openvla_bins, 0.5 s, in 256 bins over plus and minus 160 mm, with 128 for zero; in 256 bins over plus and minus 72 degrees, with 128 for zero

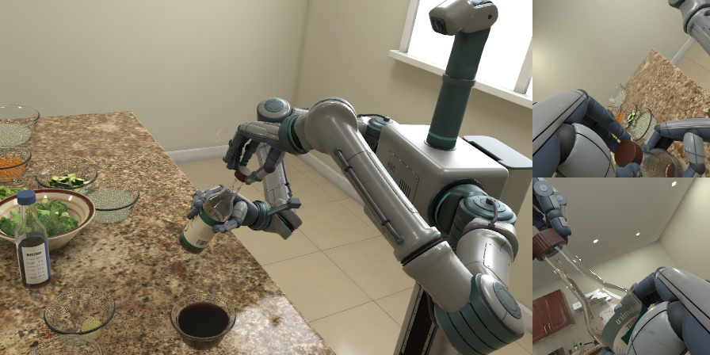R -115 75 952, -46 34 -82, -67 -74 7, 39, tips 15 18 122, 21 75 123, 4 69 121, -12 71 119, -29 73 107. L -39 -13 907, -52 72 46, 47 69 -55, 22, tips 15 -27 122, 21 -65 123, 4 -63 122, -12 -60 120, -28 -62 108. Camera 658, 11 -89 -44

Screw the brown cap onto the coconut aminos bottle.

128 128 128 128 128 128 67 128 128 128 128 128 128 128 128 128 128 128 128 128 128 128 128 128 128 130 129 130 19 127 128 128 128 128 128 128 128 128 128 128 128 128 128 128
